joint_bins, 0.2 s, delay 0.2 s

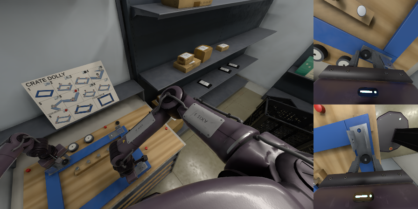R joints 78 -5 -126 88 -55 -11 -96, 320 51 57, 0 0 -100, -98 -17 0, 37. L joints 44 44 -51 50 -71 -26 120, 517 413 57, 0 0 -100, -63 78 0, 37. Torso joints 921. Base. Camera 131 -24 791, 63 -23 -74, -34 -94 0

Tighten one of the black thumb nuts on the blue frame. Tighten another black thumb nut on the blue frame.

128 128 128 128 128 128 128 86 128 128 128 128 128 128 129 86 128 128 128 128
